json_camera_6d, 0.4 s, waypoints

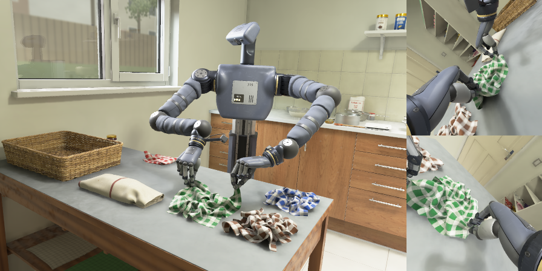R -47 177 1144, -7 99 13, -42 9 -90, 0, tips 13 39 125, 24 48 125, 6 50 125, -10 43 56, -22 42 51. L 116 174 1069, -45 90 -2, 87 44 20, 0, tips 13 -44 124, 24 -48 125, 6 -50 125, -10 -43 56, -22 -42 51. Base. Camera 463, 4 -98 -21
{"right": {"position": [-0.047, 0.177, 1.144], "rotation": [0.906, 0.120, -0.407, -0.418, 0.087, -0.904], "gripper": 0.000, "thumb": [0.013, 0.039, 0.125], "index": [0.024, 0.048, 0.125], "middle": [0.006, 0.050, 0.125], "ring": [-0.010, 0.043, 0.056], "little": [-0.022, 0.042, 0.051]}, "left": {"position": [0.116, 0.174, 1.069], "rotation": [-0.192, -0.069, 0.979, 0.875, 0.440, 0.203], "gripper": 0.000, "thumb": [0.013, -0.044, 0.124], "index": [0.024, -0.048, 0.125], "middle": [0.006, -0.050, 0.125], "ring": [-0.010, -0.043, 0.056], "little": [-0.022, -0.042, 0.051]}, "base": [0.000, 0.000, 0.000]}

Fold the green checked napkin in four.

{"right": {"position": [-0.058, 0.154, 1.173], "rotation": [0.938, 0.111, -0.329, -0.336, 0.049, -0.941], "gripper": 0.000, "thumb": [0.020, 0.080, 0.102], "index": [0.017, 0.029, 0.115], "middle": [0.004, 0.032, 0.114], "ring": [-0.010, 0.043, 0.056], "little": [-0.021, 0.041, 0.051]}, "left": {"position": [0.130, 0.160, 1.079], "rotation": [-0.353, -0.117, 0.928, 0.873, 0.317, 0.371], "gripper": 0.000, "thumb": [0.021, -0.082, 0.101], "index": [0.017, -0.030, 0.116], "middle": [0.004, -0.032, 0.113], "ring": [-0.011, -0.043, 0.056], "little": [-0.021, -0.041, 0.051]}, "base": [0.000, 0.000, 0.000]}
